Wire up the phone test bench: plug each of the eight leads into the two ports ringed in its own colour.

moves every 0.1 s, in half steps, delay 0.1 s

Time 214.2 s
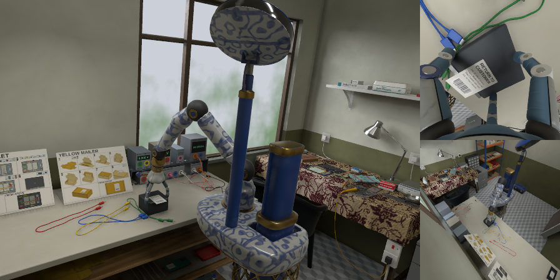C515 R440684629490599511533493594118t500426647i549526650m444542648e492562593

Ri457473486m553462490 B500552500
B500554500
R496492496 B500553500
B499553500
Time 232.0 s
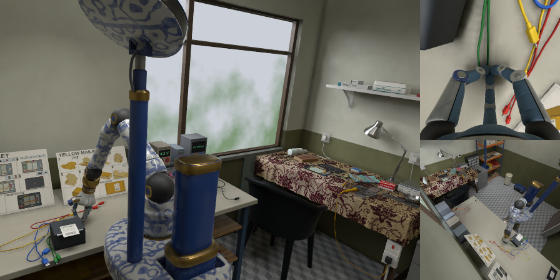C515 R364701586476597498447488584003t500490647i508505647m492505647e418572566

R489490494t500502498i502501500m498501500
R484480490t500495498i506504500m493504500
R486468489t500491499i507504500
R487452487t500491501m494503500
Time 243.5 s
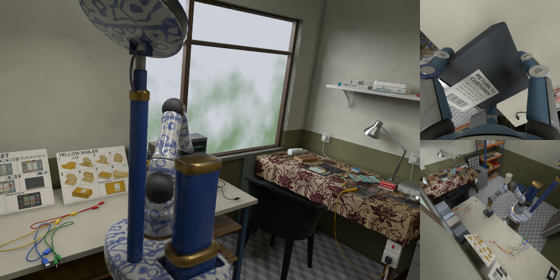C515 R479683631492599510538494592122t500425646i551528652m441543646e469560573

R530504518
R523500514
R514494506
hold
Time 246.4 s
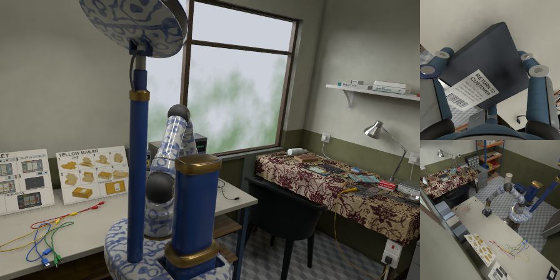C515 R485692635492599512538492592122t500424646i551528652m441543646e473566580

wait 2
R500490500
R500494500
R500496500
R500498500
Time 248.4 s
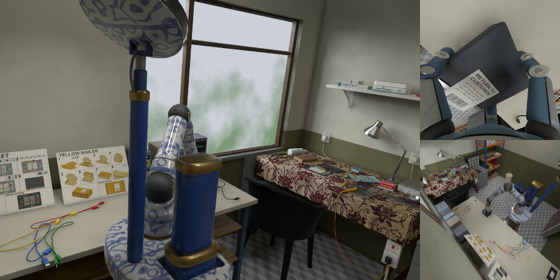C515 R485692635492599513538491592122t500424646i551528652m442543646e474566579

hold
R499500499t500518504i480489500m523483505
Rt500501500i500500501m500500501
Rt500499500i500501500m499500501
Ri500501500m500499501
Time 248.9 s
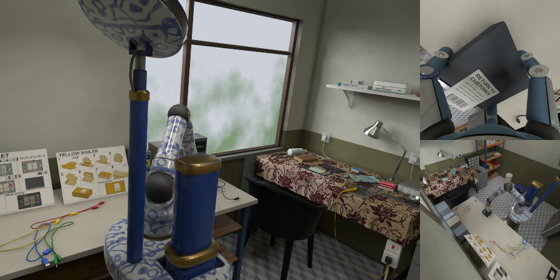C515 R485692635493599513538490592126t500423646i553529652m440545646e474566580

Rt500501501i500501500m501499501
Rt500500501i502501501m501499501
Rt500495500i514509497m493500500
Rt500492498i520513492m488502497
Rt500492497i517511492m487501496
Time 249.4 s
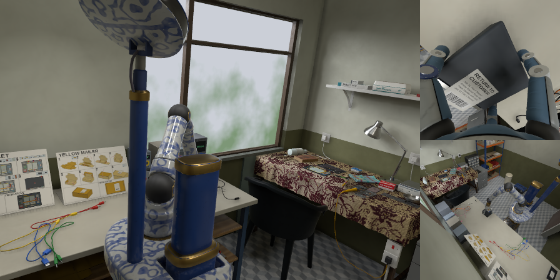C515 R485692635492599513538490592137t500416645i558532652m435547646e474566579

R500500497t500495497m489499496
Rt500500499i505503497m496496499
Rt500503501i503502499m500497501
Rm502498501
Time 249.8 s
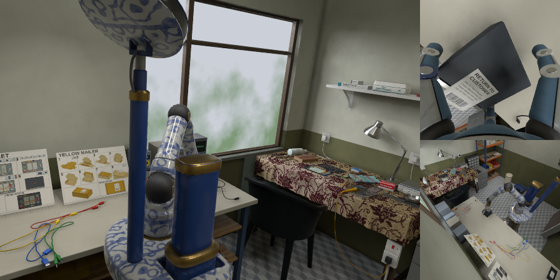C515 R485692635492599513538491592142t500409642i574542644m422546642e474566580

hold
R500494500497500500500
R503484500496500501500m501499500
R506470500
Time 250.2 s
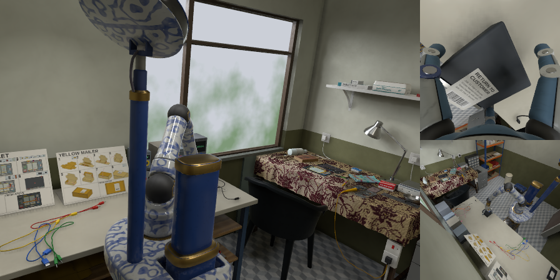C515 R485691635492599511538492592142t500412643i576544644m424544643e473566580

R507458496
R507446490
R510440487
R510444487
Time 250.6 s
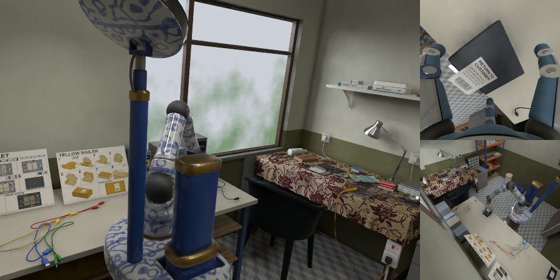C515 R487683633492599511538493592142t500412643i576544644m424544643e473561575

R507456490
R504474493
R503488497
hold
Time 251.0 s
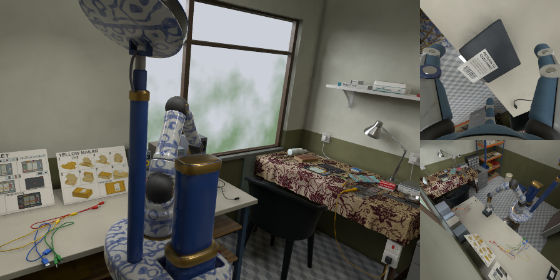C515 R488673631492599511538493592142t500412643i576544644m424544643e472556569

hold
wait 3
R501502501
hold
hold
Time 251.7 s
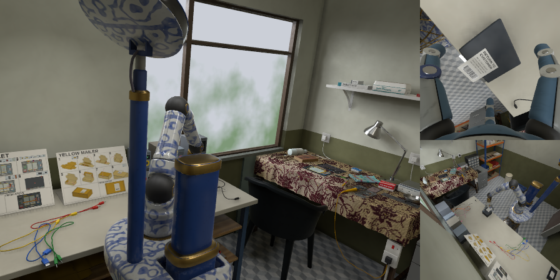C515 R489674631492599511538493592142t500412643i576544644m424544643e472556569

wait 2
Rt500501501i499500500m500500501
Rt500503502i498499501m502499502
Rt500505503i496498502m504498503
Rt500505503i496498503m505497503
Ri497498502
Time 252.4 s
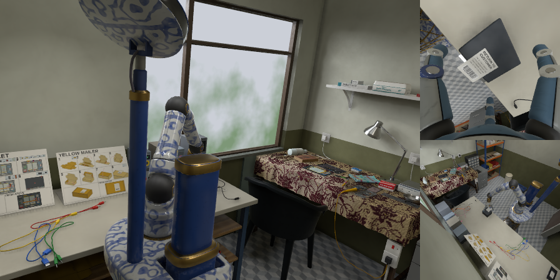C515 R489673631492599511538493592142t500416645i574543645m427542645e472557569

hold
hold
hold
R489500497500494500500t500503500i497498500m503498500
R477498492501488501500t500508500i492496500m507496500
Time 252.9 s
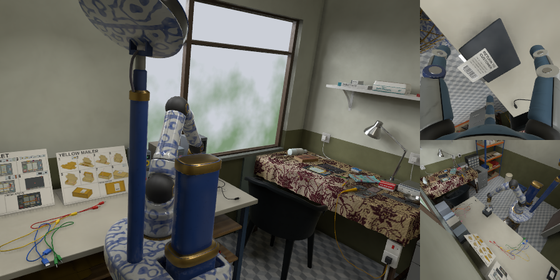C515 R488674631492599511538493592142t500418647i571541646m429541647e472557569

R462498484501480501500t500511500i490494500m510494500
R450498479501472501500t500510500i490494500m510494500
R441498475501466501500t500508500i490494500m510494500
R436498473500464503500t500506500i490494500m510495500
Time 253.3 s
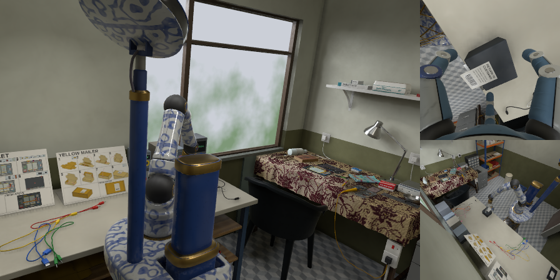C515 R479673628489599510521492597121t500431647i559534647m441534647e471555566

R436498473500464503500t500505500i490494500m510494500
R436498473501464504500t500506500i490494500m510494500
R435498472501464504500t500507499i490494500m510494500
R435498475501464504500t500508499i490494500m510494500
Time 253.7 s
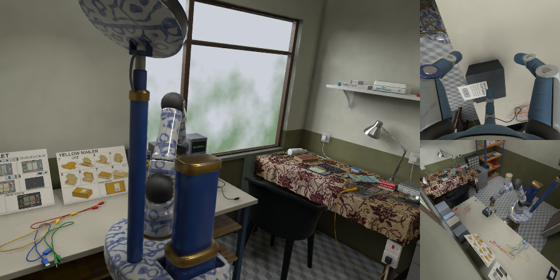C515 R465673622485599508494491599098t500438647i547527647m453527647e468552563

R435498475500464503500t500508500i490494500m510494500
R436498473499464504500t500509500i490494500m510494500
R435498472499464504500t500509500i489494500m511494500
R438498472499464504500t500509500i489494500m511494500
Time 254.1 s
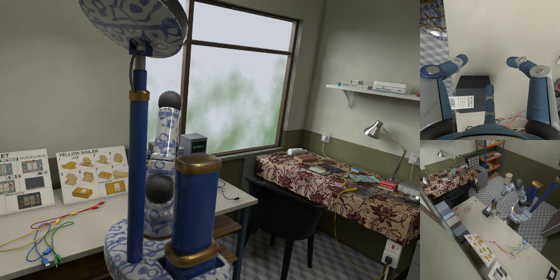C515 R451673616482598504468491594072t500449647i535520647m465520647e466551560

R439498470500464503500t500512500i489494500m511494500
R441500466501464504500t500512500i495497500m505497500
R445500462500464506500t500512500i495497500m505497500
R448500459499466504500t500512500
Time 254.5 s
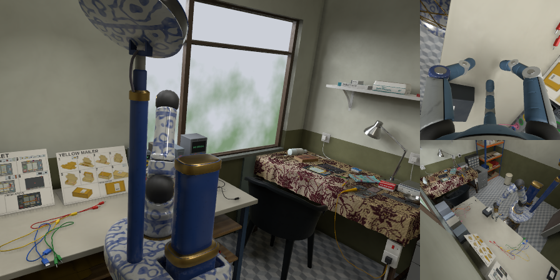C515 R439673610480598499447490584048t500461647i525514647m475514647e463550559

R450500456499466504500t500502500i496498499m504498499
R452502455499464504500t500505498i490495496m509494496
R456502453497464506500t500505500i499500500m501500500
R453502453497464506500t500505499i496498499m504498499
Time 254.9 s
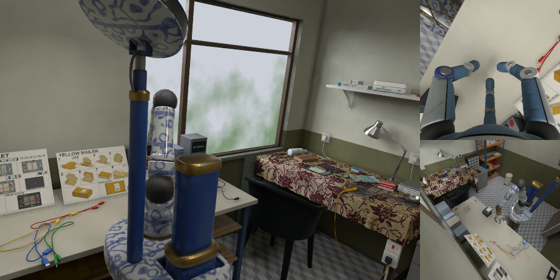C515 R428673600478597493427488567035t500470646i520512646m480512646e461549557

R453502453499464504500t500500501i504502502m496502502
R455502452497464503500t500501500
R455500452496464504500
R452502452496464504500t500501500
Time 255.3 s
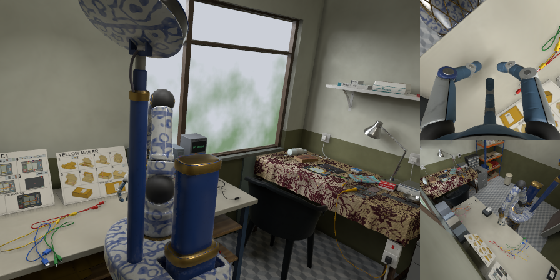C515 R417674588479597485410487542033t500474646i521512647m479512647e459549557

R453502453497464503500
R453502453497464503500
R453502453496464504500
R453502453496464504500
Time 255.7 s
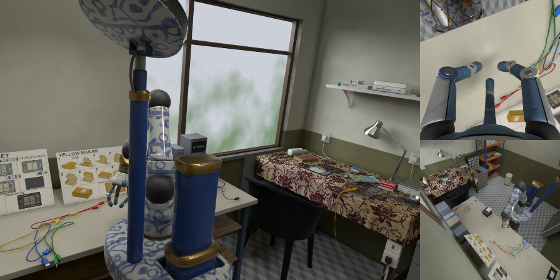C515 R408674579482596478403486520034t500475646i521512647m479512647e454550558

R453500453497464503500
R453502451496464501500
R453504451494464503500
R455504452494466503500
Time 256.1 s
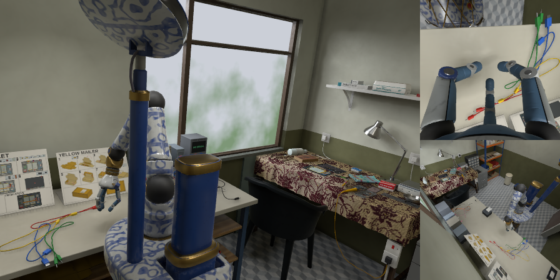C515 R397675567488595470402485490034t500475646i521512647m478512647e449552559

R458504446496466501500
R457506443497464503500
R459510439496464501500
R462512439497466500500
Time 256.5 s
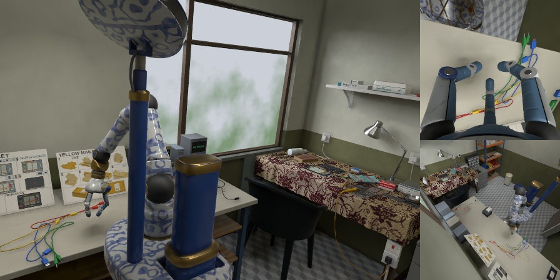C515 R387676555496594466408483465034t500475646i521512647m478512647e441555561

R460512435497464500500
R462512434496464501500
R465514434496464501500
R465514434497464500500
